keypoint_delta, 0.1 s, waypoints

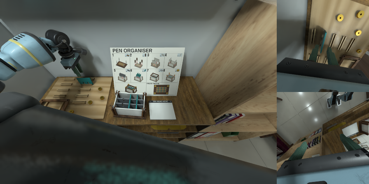R 366 183 56, 0 100 0, -97 0 26, 110. L -379 418 466, 0 100 -1, 2 -1 -100, 28. Base. Head 15 53. Camera 542, 0 80 60, 100 0 0

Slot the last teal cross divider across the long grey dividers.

R500500500 L500522498498500502498500502 B500501500 E497500
